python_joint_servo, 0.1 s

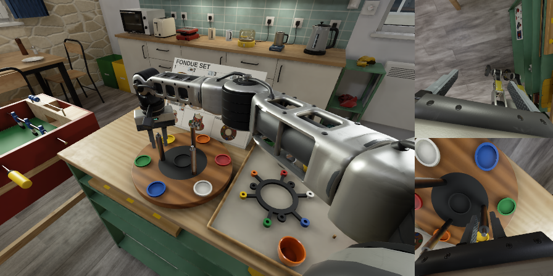R joints 83 17 -88 38 -94 85 -142, 613 -200 105, 0 0 -100, 28 96 0, 27. L joints 117 78 -94 121 -73 107 -135, 330 330 287, 0 0 -100, 0 -100 0, 110. Torso joints 439. Base. Head -34 37. Camera 112 -49 506, 66 -45 -61, -56 -83 0
right.servo_j([1.455, 0.291, -1.534, 0.667, -1.639, 1.482, -2.479])
right.gripper.move(0.027)
left.servo_j([2.043, 1.366, -1.635, 2.109, -1.277, 1.859, -2.357])
left.gripper.move(0.110)
torso.move(0.439)
base.move(0.000, 0.000, 0.000)
head.move(-0.599, 0.651)

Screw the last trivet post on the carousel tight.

right.servo_j([1.454, 0.290, -1.534, 0.666, -1.639, 1.482, -2.479])
right.gripper.move(0.000)
